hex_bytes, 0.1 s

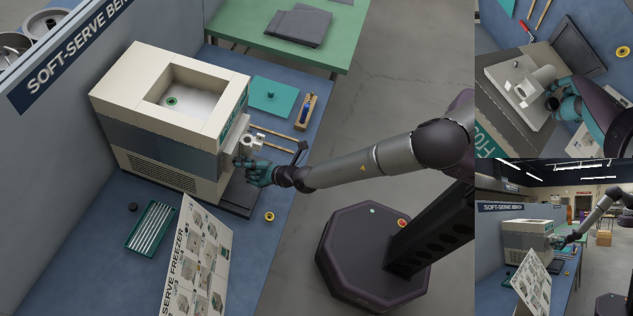R 49 933 601, -94 1 35, 12 94 31, 13, tips -3 26 125, 33 64 126, 6 45 71, -10 42 62, -21 41 56. Base. Camera 1188, 3 83 55, 100 -4 0

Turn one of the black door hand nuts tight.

800800800800800800FFF84E85B7F47CA7AE7E6800800800800800800800800800800800800
